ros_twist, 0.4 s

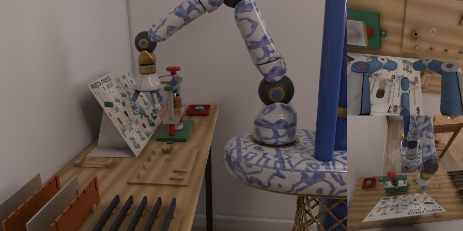R 485 0 940, 1 0 -100, 42 91 0, 35, tips 0 -26 133, 22 12 132, -22 12 133. Base. Camera 207 1108 1273, 17 -94 -29, -99 -16 -5

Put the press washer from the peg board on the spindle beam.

twist: {linear: {x: -0.107, y: 0.144, z: -0.141}, angular: {x: 0.00, y: 0.01, z: -0.65}}
gripper: {position: 0.023}
thumb: {thumb_x: 0.000, thumb_y: 0.009, thumb_z: -0.006}
index: {index_x: -0.018, index_y: -0.008, index_z: -0.009}
middle: {middle_x: 0.018, middle_y: -0.010, middle_z: -0.009}
cmd_vel: {linear: {x: 0.000, y: 0.000}, angular: {z: 0.000}}
